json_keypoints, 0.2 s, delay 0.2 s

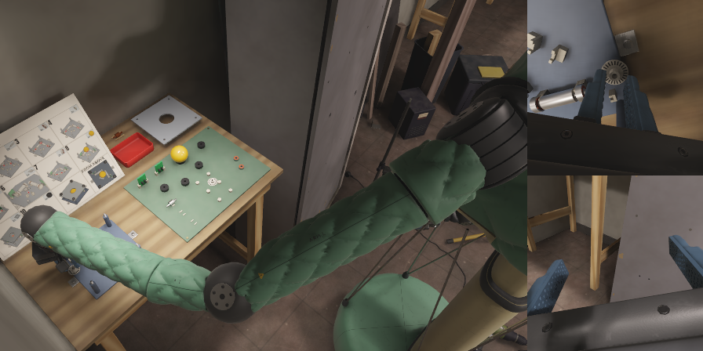R 243 -120 693, 80 58 -14, 59 -73 34, 110. L 723 870 897, 0 0 -100, 43 90 0, 21. Base. Camera -17 894 1983, 44 -45 -78, -69 -72 3
{"right": {"points": [147.1, -189.8, 710.3, 204.4, -72.4, 670.7, 281.5, -167.1, 715.3]}, "left": {"points": [723.1, 870.3, 1017.3, 732.1, 888.3, 897.2, 714.7, 851.4, 897.3]}, "base": [0.0, 0.0, 0.000]}

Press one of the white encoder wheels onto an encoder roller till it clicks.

{"right": {"points": [147.2, -189.8, 710.3, 204.6, -72.5, 670.6, 281.7, -167.2, 715.2]}, "left": {"points": [723.1, 870.1, 1001.1, 732.0, 888.1, 881.1, 714.6, 851.2, 881.2]}}
